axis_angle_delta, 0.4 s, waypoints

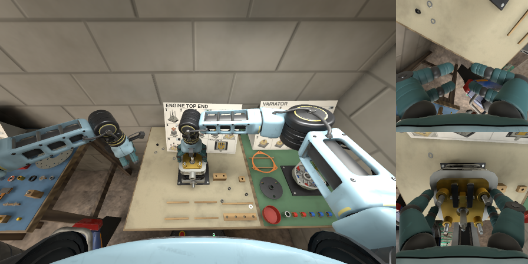R 412 28 989, -2 1 -100, 1 -100 -1, 99, tips 19 -57 131, 19 58 131, -19 59 131, -19 -56 132. L 396 287 1004, 0 0 -100, -87 -50 0, 24, tips 19 20 109, 19 -20 109, -19 -20 109, -19 19 109. Base. Head 0 52. Camera 129 2 1525, 62 0 -79, 0 -100 0

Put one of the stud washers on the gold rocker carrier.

right position: 0.0 0.0 1.0; gripper: 10.0; thumb: 0.0 -0.1 0.0; index: 0.0 0.0 0.0; middle: 0.0 -0.1 0.0; ring: 0.0 -0.3 0.0
left position: 0.4 -0.6 -0.8; rotation: -0.25 0.32 0.91 0.7; gripper: 2.4; thumb: 0.0 0.0 0.0; index: 0.0 0.0 0.0; middle: 0.0 0.0 0.0; ring: 0.0 0.0 0.0
base: 0.0 0.0 0.0
head: 0.2 -0.3
